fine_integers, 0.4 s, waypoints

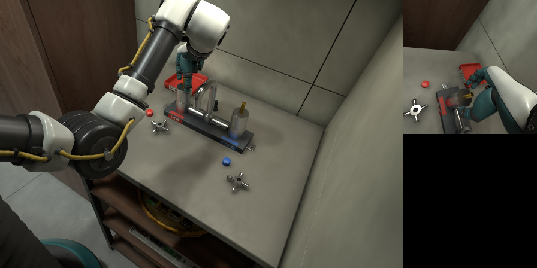R 603 -283 119, 0 0 -100, 77 63 0, 51, tips 15 14 124, 24 80 125, 6 80 126, -9 40 66, -21 39 59. Base. Camera 73 -540 500, 68 23 -70, 43 -90 11
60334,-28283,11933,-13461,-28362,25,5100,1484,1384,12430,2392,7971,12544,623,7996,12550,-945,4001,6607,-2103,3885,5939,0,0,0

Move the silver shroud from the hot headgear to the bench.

60298,-28308,9810,-13476,-28367,36,3438,1493,2182,12433,2392,7023,12544,620,7048,12548,-949,4006,6611,-2121,3924,5947,38,-4,2
